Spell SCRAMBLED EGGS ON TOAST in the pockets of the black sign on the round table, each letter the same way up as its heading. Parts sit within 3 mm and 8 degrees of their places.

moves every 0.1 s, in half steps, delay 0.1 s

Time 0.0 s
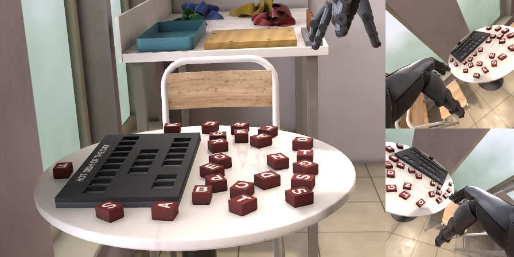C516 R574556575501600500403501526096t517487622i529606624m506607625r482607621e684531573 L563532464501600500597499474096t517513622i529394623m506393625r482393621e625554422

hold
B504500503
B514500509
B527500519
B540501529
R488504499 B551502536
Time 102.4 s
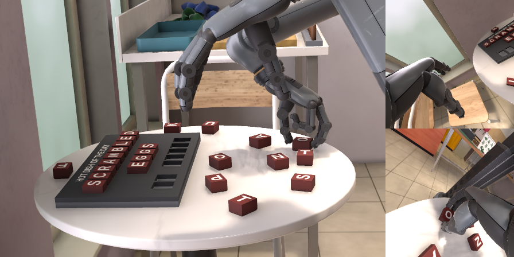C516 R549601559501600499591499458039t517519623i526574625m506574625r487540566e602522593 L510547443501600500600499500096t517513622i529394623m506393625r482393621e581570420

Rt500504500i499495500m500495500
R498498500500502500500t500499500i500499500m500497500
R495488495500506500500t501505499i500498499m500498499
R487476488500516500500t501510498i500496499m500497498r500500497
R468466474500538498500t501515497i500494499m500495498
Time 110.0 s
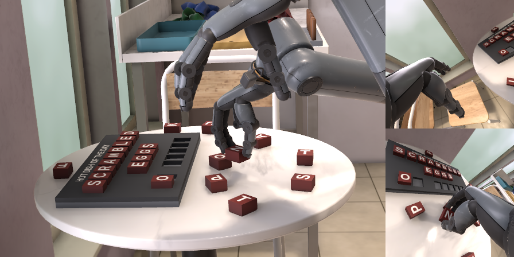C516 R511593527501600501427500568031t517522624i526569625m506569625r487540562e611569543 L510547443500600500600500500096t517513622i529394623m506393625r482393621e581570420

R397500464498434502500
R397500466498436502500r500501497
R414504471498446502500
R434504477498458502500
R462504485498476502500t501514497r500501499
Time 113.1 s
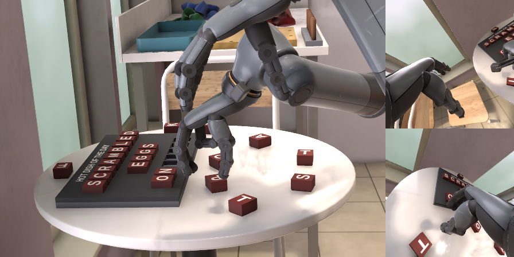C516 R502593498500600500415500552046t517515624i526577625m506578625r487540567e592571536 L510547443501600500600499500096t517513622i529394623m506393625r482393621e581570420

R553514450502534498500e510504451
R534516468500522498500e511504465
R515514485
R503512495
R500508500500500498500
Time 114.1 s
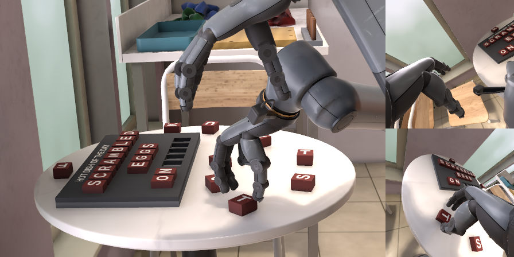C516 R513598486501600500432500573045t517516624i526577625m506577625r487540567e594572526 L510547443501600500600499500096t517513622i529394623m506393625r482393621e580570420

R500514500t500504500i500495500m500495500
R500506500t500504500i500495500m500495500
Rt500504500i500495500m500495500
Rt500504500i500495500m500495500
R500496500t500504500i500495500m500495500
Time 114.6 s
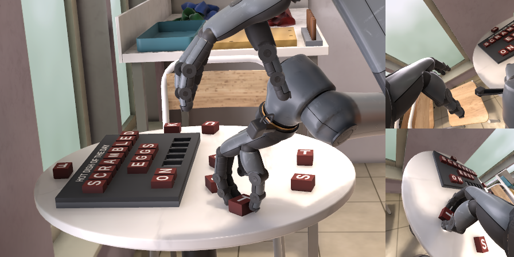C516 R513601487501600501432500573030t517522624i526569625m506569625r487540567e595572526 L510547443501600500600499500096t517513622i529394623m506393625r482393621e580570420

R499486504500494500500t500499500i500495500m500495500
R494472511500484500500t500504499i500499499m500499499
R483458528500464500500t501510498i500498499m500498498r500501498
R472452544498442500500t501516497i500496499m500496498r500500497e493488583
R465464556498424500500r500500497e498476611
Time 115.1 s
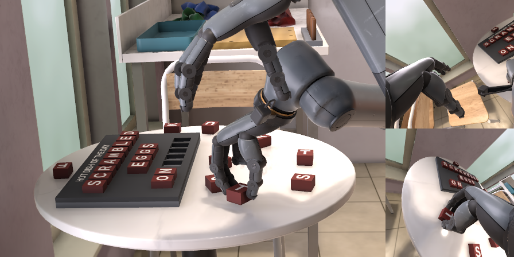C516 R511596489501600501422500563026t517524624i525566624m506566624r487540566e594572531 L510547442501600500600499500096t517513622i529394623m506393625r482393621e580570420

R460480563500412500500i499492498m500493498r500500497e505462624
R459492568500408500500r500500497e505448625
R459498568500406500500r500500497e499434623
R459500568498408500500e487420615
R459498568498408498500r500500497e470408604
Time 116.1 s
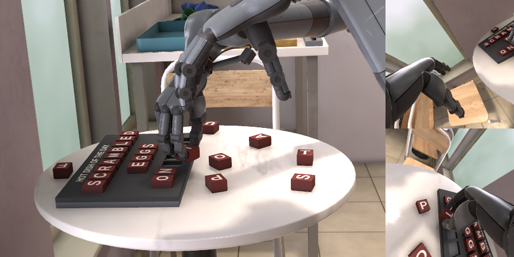C516 R489591527500600501452501412024t516525624i525566625m506566625r487541558e577536584 L510547443500600500600500500096t517513622i529394623m506393625r482393621e581570420

R472514543498440500500t502513497r500502499
R485518526500462498500
R492516512500482500500
R498512502
R500506500502500500500
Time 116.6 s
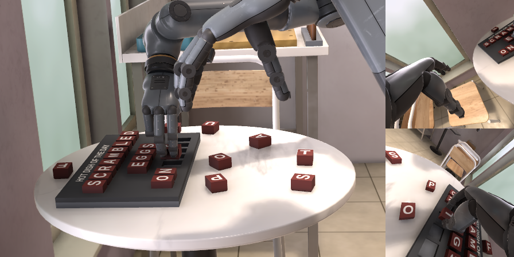C516 R483594535500600499489499401024t517525624i525566625m506566624r486543556e568535580 L510547443501600500600499500096t517513622i529394623m506393625r482393621e581570420

hold
hold
hold
R502510502t500507498i500496499m500496499
R502520502500498498500t500501500i500499500m500499500
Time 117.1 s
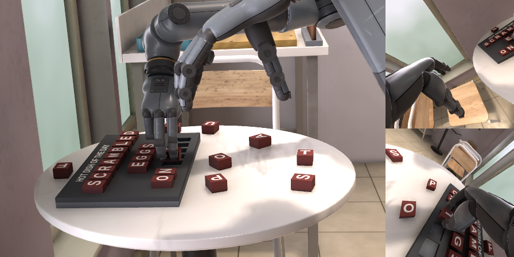C516 R483595535500600500490500401024t517525624i525566625m506566625r486543556e567536580 L510547443501600500600499500096t517513622i529394623m506393625r482393621e581570420

R500518502t500499500i500501500m500501500
R498510500t500499500i500502500m500502500
R500504500t500499500i500502500m500502500
Rt500498500i500503500m500503500
Rt500496500i501506500m500505500r500499503
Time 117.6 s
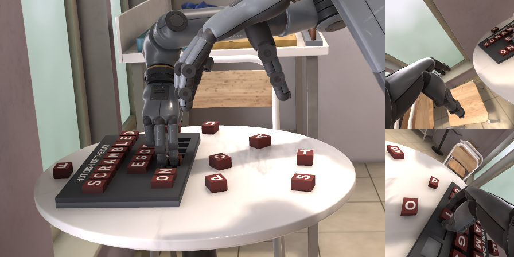C516 R483598535501600500491500400029t517522624i525568625m506568625r486543556e567537579 L510547443501600500600499500096t517513622i529394623m506393625r482393621e581570420

Rt500498500i500504500r500498506
Rr500497507
R500494500t500497500i500504500m500504500r500499505
R502484500500502500500t500492500i501508500m500508500r500500504
R504476501500512500500t500493500r500500503
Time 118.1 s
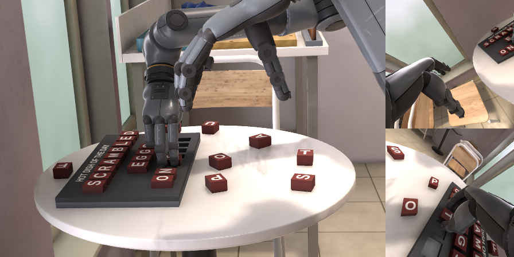C516 R484597535501600500490500400040t517519624i526575625m506575625r487540564e567537579 L510547443501600500600499500096t517513622i529394623m506393625r482393621e581570420

R509474502500526500500
R515478503500546500500
R524490505502570500500
R528498507502586500500
R530498506500592500500
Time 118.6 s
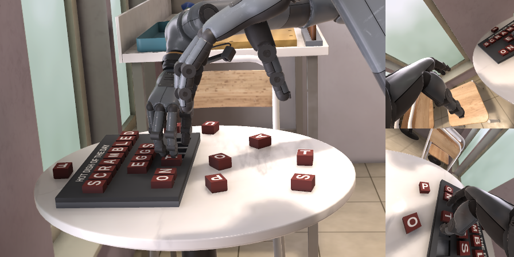C516 R488593536502600501449502414051t517513624i527580625m506581625r487540566e578534585 L510547443501600500600499500096t517513622i529394623m506393625r482393621e581570420

R529498504498594502500e583528497
R529500504500594502500e580560471
R529502504500594502500
R530502506500596502500
R530502508502596500500
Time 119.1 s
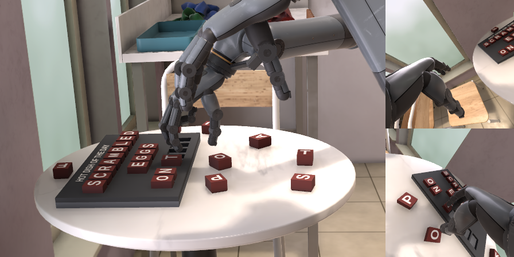C516 R496592537501600500401501484051t517513624i527580625m506581625r487540566e599544582 L510547443501600500600499500096t517513622i529394623m506393625r482393621e580570420

R530502508502598500500
R530502506502598500500
R530504506502594498500e482554424
R527508505502584498500e474542432
R523514501504570497500e475534440
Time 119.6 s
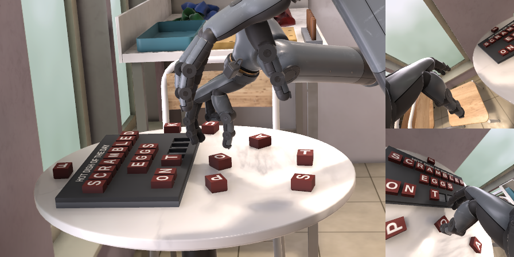C516 R504592539500600500426500567051t517513624i527580625m506581625r487540566e603562562 L510547443501600500600499500096t517513622i529394623m506393625r482393621e581570420

R516518501504548497500e482522455
R508518498502524498500e491510475
R504516499500510498500e496504491
R500510500
R500506500
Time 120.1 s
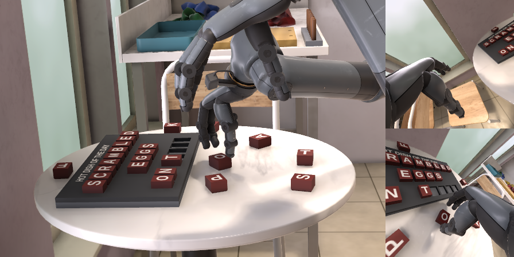C516 R506596540501600501450500587051t517513624i527580625m506581625r487540566e600567552 L510547443501600500600499500096t517513622i529394623m506393625r482393621e581570420

hold
hold
hold
R500514500t500506500i500495500m500495500
R498526498
R500522498t500506500i500495500m500494500
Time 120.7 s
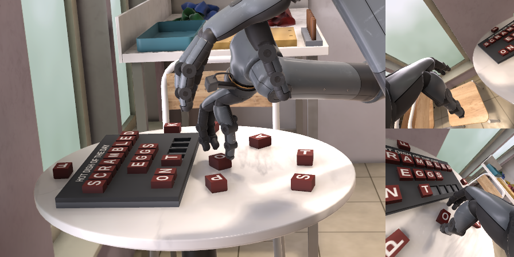C516 R506599540501600501450500586046t517516624i526578625m506578625r487540566e600567552 L510547443501600500600499500096t517513622i529394623m506393625r482393621e581570420

R500512500t500504500i500495500m500494500
Rt500504500i500495500m500494500
Rt500504500i499495500m500494500
Rt500505500i499495500m500494500
R500498500500498500500t500500499i499494500m500500499
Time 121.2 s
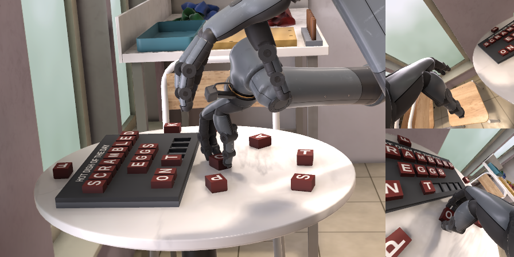C516 R506601540501600501450500586034t517521624i526571625m506571625r487540566e601567552 L510547443501600500600499500096t517513622i529394623m506393625r482393621e581570420

R496488501500492500500t500505499i500498500m500498499
R488478502500484500500t501512498i500497499m500495498r500500498
R469468506500462500500t502516497i500495498m500493498r500500497
R447466511500438500500r500500497
R433476514500420500500i499493498m500492498r500500497e482458573
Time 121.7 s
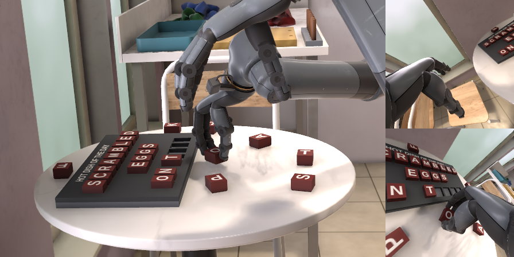C516 R501596541501600501432500573031t517522624i526570625m506569625r487540564e599563559 L510547443501600500600499500096t517513622i529394623m506393625r482393621e581570420

R428490515498412500500t501514497r500500497e479448578
R435498513498420502500r500500497
R449502510498438502500
R471504506498464502500r500501497
R486504503498484502500
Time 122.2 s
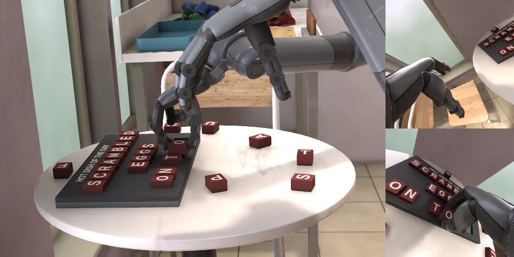C516 R486594544501600501402501518031t517522624i526570625m506569625r487540560e593554572 L510547443501600500600499500096t517513622i529394623m506393625r482393621e581570420

R496506501
R500504500r500501499
R502502500500500500500
hold
R500500500r500501499
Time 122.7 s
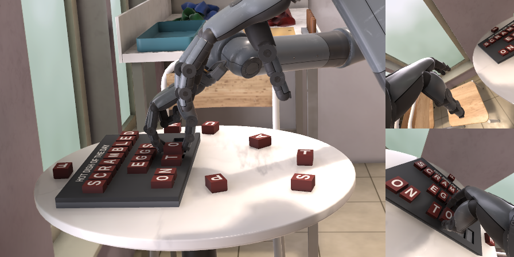C516 R484595544500600500401500510031t517522624i526570625m506569625r487542557e593552573 L510547443501600500600499500096t517513622i529394623m506393625r482393621e581570420

hold
R500502500t501511498i500495499m500494498
R500508500502498500500t500504500i500498500m500498500
R500514500502496500500t500499500i500501500m500501500r500499501
R500514500500496500500t500499500i500501500m500501500
R500510500t500499500i500502500m500502500
Rt500498500i500503500m500503500
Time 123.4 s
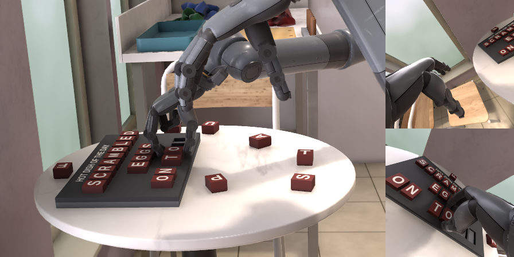C516 R484598544500600501400500508034t517520624i526571625m506570625r487542557e593553573 L510547443501600500600499500096t517513622i529394623m506393625r482393621e581570420

R502500500t500496500i500505500m500507500r500500501
R500492500m500508500r500499505
R500484500t500499500r500498506
R500486500m500504500r500499506
Rm500499500r500500504
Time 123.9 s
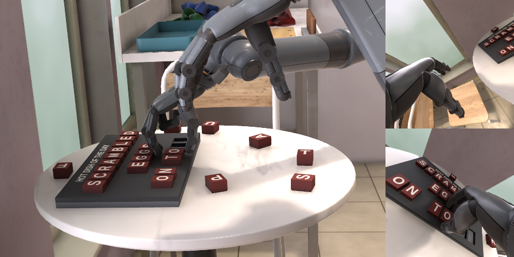C516 R484596544500600501400500508044t517517624i526576625m506578625r487540562e593552574 L510547443501600500600499500096t517513622i529394623m506393625r482393621e581570420

Rr500500503
hold
Rm500499500e497494507
R500500498e490470529
Re481444549
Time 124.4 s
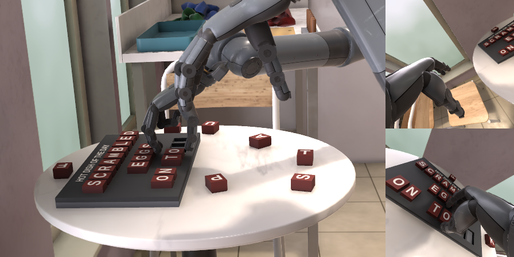C516 R484596544500600501400500508043t517517624i526576625m506577625r487540566e593552574 L510547443501600500600499500096t517513622i529394623m506393625r482393621e581570420

Re476430554
Re473428546
Re472428541
R500498498e470430533
Re468432525
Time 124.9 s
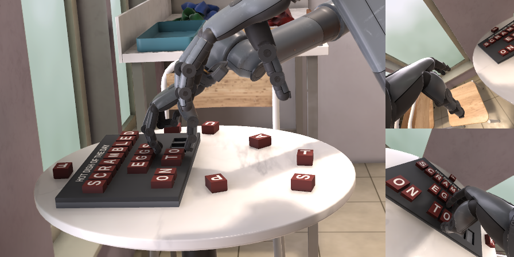C516 R484596544500600501400500508043t517517624i526576625m506576625r487540566e586534587 L510547443501600500600499500096t517513622i529394623m506393625r482393621e581570420

Re471436520
R500500500e470440514
R500500498500498500500e471444510
Re473450506
Re474454503
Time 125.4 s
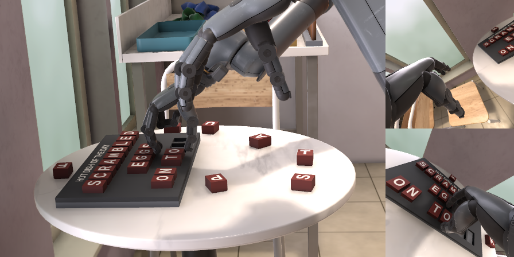C516 R484596544500600501400500508043t517517624i526576625m506576625r487540566e578517592 L510547443500600500600500500096t517513622i529394623m506393625r482393621e581570420

Re474452501
Re475456499
Re477464497
Re479464496
R500500500e481464496
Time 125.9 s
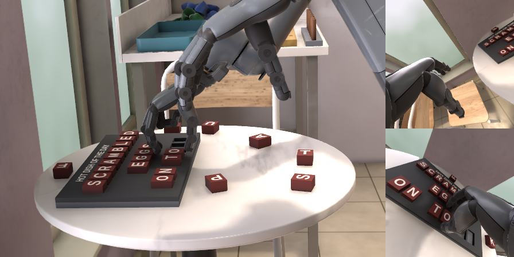C516 R484596544500600501400500508043t517517624i526576625m506576625r487540566e570503592 L510548443501600500600499500096t517513622i529394623m506393625r482393621e581570420

Re478466494
R502496498t500499500i500502500m500501500
R505488497500498500500e500482502
R522486487500488500500i500501500e511478506
R541486473500472500500
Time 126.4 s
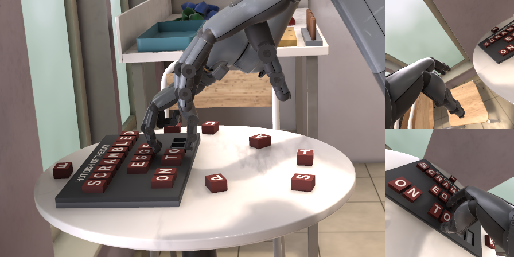C516 R485595544500600501400500507044t517517624i526577625m506577625r487540566e568498591 L510547443501600500600499500096t517513622i529394623m506393625r482393621e580570420

R565492458500458498500
R584498444500446498500
R593500438500438500500
R597500437498436498500
R599500435498436498500
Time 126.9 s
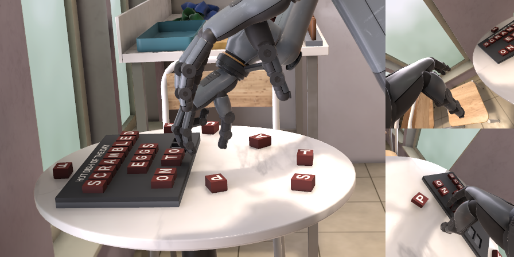C516 R503593532500600501406500466045t517516624i526578625m506577625r487540566e576493593 L510547443501600500600499500096t517513622i529394623m506393625r482393621e581570420

R599500435500436498500e513484501
R597500435500436498500e502488498
R595500436498436500500e493492495
R586506443498444500500e485498495
R570514455500456498500
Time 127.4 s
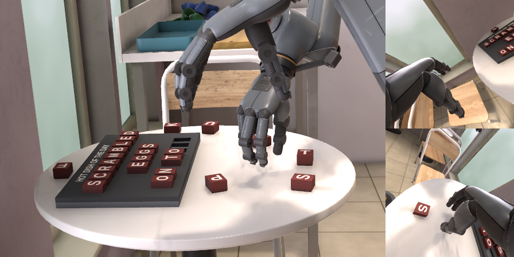C516 R532592512499600500446499416045t517516624i526578625m506577625r487540566e578489594 L510547443501600500600499500096t517513622i529394623m506393625r482393621e581570420

R547518470500470498500
R523516483500484498500
R507512494
R502508500
R500504500500500500500
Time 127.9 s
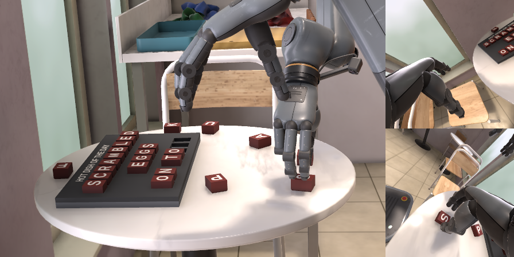C516 R541596507500600499463500407045t517516624i526578625m506577625r487540566e574492593 L510547443501600500600499500096t517513622i529394623m506393625r482393621e581570420

R500502500
hold
hold
R500502500t500501500i500499500m500499500
R498512502t500506500i500495500m500494500
R499524504
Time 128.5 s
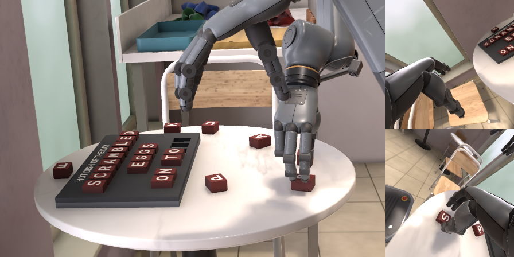C516 R541597507500600499463500407044t517516624i526577625m506577625r487540566e574492593 L510547443501600500600499500096t517513622i529394623m506393625r482393621e581570420

R498522502t500505500i500495500m500494500
R500512500t500505500i500495500m500494500
R500504500t500505500i500495500m500494500
Rt500505500i499495500m500494500
Rt500500499i499495500m500499500
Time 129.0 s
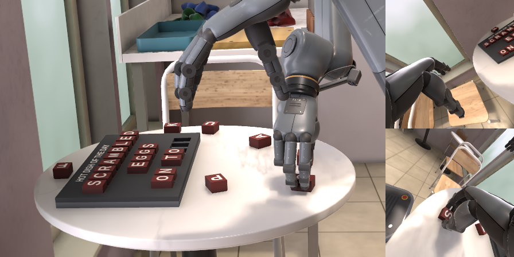C516 R541601507500600499463500407028t517524624i526569625m506568625r487540566e574496593 L510547443501600500600499500096t517513622i529394623m506393625r482393621e581570420

R500498502t500502499i500499500m500498499
R495488507t501508498i500498499m500496498r500500499
R488478513t501514498i500496499m500494498r500500497
R476474521502496500500t501516496i500494498m500493497
R468474531502494500500t501514497r500500497
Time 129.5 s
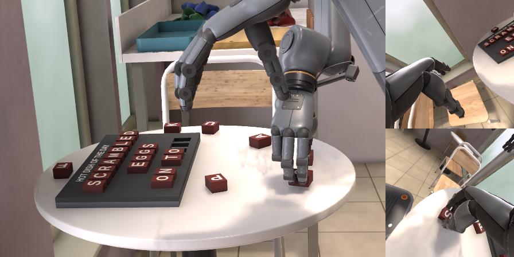C516 R539598509500600499463499407025t517525624i525567625m506566625r487540565e574492593 L510547443501600500600499500096t517513622i529394623m506393625r482393621e581570420

R465474536500494500500i499493498r500500497
R466480534500496500500r500500497e489450488
R471488528500496500500r500500497e489466488
R476496523502496500500e485476489
R478498523502496500500r500501497e483480487
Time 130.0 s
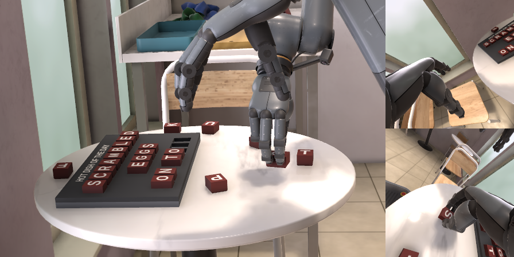C516 R531593518500600499467499405024t517526624i525567624m506566624r487540560e571479590 L510547443501600500600499500096t517513622i529394623m506393625r482393621e581570420

R478500523e481476488
R478500523502498500500e486484491
R478498523502496500500r500501499e498496498
R480496522e507508505
R470498533500494498500e512518510
